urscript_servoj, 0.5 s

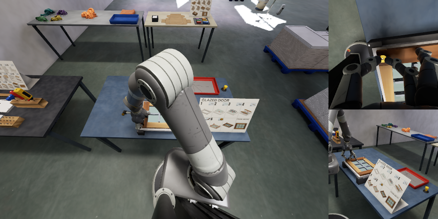R joints -58 33 -2 114 -8 38 46, 333 408 925, 0 0 -100, 100 -1 0, 7, tips 0 -17 173, 30 94 176, 0 13 175, -30 97 175. Torso joints 824. Base. Head 11 57. Camera 8 171 1680, 53 10 -84, 19 -98 0
servoj([-1.0094, 0.5810, -0.0345, 1.9914, -0.1332, 0.6598, 0.7944])
rq_move(243)
set_thumb([0.000, -0.017, 0.173])
set_index([0.030, 0.094, 0.176])
set_middle([0.000, 0.013, 0.175])
set_ring([-0.030, 0.097, 0.175])
set_torso([0.824])
set_base([0.000, 0.000, 0.0000])
set_head([0.1945, 0.9956])

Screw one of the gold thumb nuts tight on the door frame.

servoj([-1.2412, 0.6132, -0.3090, 1.9907, 0.1422, 0.6871, 1.6396])
rq_move(255)
set_thumb([0.000, -0.009, 0.171])
set_index([0.030, 0.098, 0.174])
set_middle([0.000, -0.002, 0.169])
set_ring([-0.030, 0.099, 0.175])
set_head([0.1933, 0.9960])
